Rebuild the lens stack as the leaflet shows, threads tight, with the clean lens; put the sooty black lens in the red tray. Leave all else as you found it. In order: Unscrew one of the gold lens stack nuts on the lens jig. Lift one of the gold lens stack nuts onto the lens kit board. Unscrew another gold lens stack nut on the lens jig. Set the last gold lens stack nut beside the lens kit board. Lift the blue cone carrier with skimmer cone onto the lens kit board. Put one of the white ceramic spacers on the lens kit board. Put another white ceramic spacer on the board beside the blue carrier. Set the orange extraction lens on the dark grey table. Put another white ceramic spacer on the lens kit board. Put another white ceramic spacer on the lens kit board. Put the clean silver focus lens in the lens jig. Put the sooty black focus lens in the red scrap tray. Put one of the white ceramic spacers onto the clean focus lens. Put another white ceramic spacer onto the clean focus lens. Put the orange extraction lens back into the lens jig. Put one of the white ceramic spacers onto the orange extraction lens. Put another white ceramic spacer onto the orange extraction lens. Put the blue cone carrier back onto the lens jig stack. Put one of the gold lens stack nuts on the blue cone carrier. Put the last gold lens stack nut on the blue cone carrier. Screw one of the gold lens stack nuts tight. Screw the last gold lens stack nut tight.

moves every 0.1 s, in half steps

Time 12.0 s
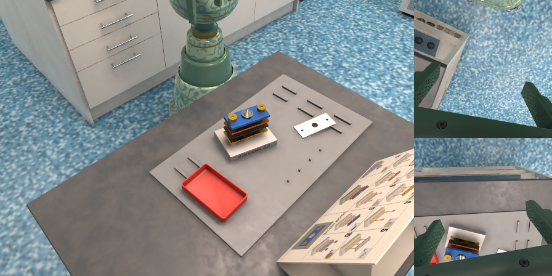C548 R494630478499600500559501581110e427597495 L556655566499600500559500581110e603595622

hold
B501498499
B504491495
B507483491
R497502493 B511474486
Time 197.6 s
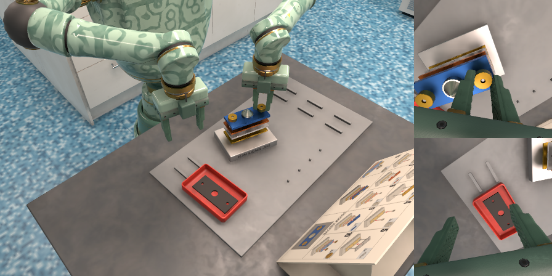C548 R480655388500600500590500544070e410591402 L530669423499600500596500471022e561612489

L500500503501618499500
L500500503501620499500
L500500503501618499500
L499500504501618499500
L499500504501620499500
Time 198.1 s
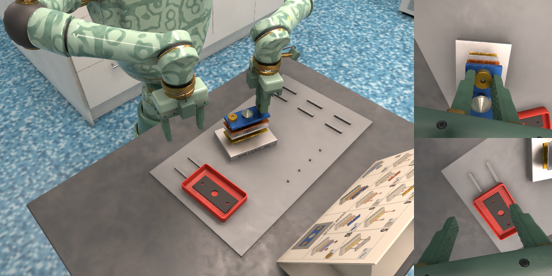C548 R480655387500600500590500544070e410591402 L530669423500600500516500401022e560619489

L499500504501620499500
L499500504501620499500
L499500504503620500500
L499500504503620500500e486532497
L499500504501618499500
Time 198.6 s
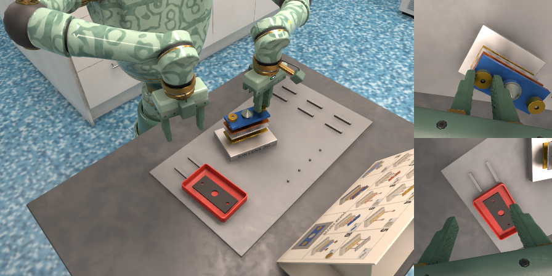C548 R480655387500600500590500544070e410591402 L530669423499600500418499443022e557627489

L499500504501618499500
L499500504501622499500
L499500504501616499500
L499500504501588499500
L499500504501558499500e486516497
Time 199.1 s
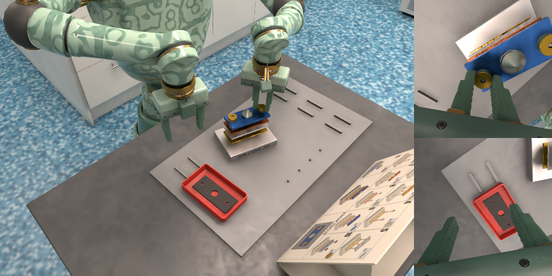C548 R480655387500600500590500544070e410591402 L530669423500600500406500534022e554633489

L500498503500472500500
hold
hold
hold
hold
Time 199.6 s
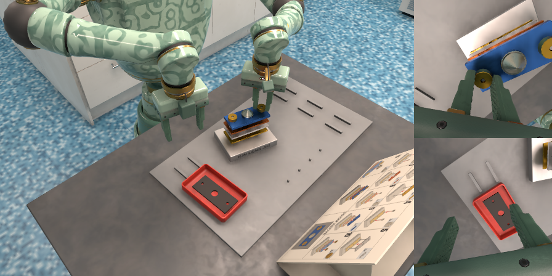C548 R480655388500600500590500544070e410591402 L530669423500600500404500529022e554633489

L499498501500498500510
L499498501500498500509
hold
hold
L500490500
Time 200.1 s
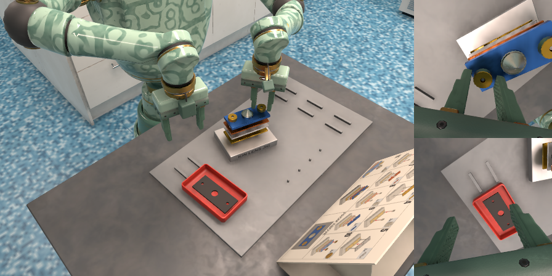C548 R480655388500600500590500544070e410591402 L530669423500600500404500529031e554633489

L501472501
L510462510500492500500
L527462521500480500500
L541468529500470500539
L550476535501466501500
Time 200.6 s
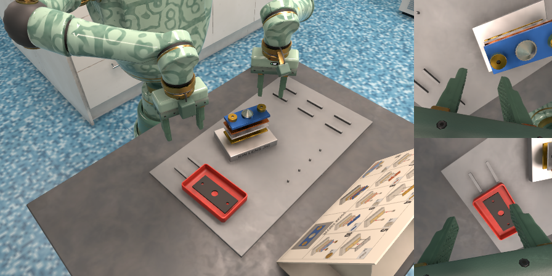C548 R480655388500600500590500544070e410591402 L537660427500600499401500512058e560626492

L556480537501466501500
L557482539500466500500
L557484539500466500500
L554486539500468500500
L557488539500466500500
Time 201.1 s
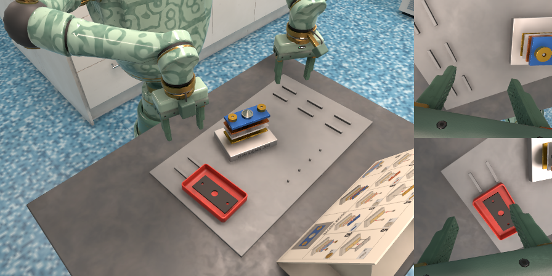C548 R480655388500600500590500544070e410591402 L551656436500600499401500484070e571620504

L556490537501466501500
L550494535501470501500
L539498526500478500500
L523500517501486499500
L509500508
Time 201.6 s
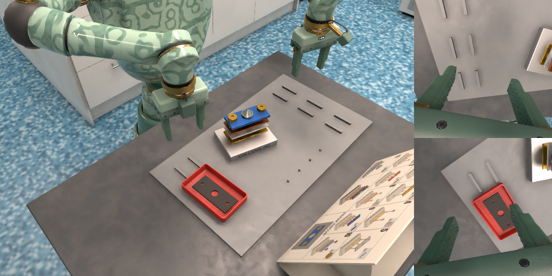C548 R480655388500600500590500544070e410591402 L563655444500600500408500460070e576618513

hold
L500500500500500500500
hold
hold
L499498501
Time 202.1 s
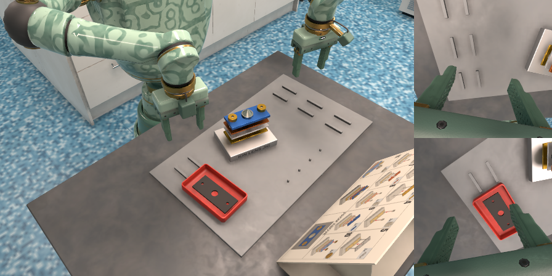C548 R480655388500600500590500544070e410591402 L563655444500600500408500460070e576618513

hold
hold
hold
hold
hold
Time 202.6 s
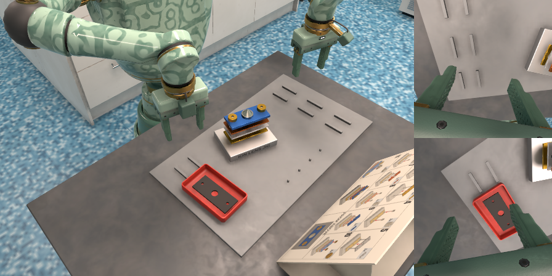C548 R480655388500600500590500544070e410591402 L563655444500600500408500460070e576618513

done
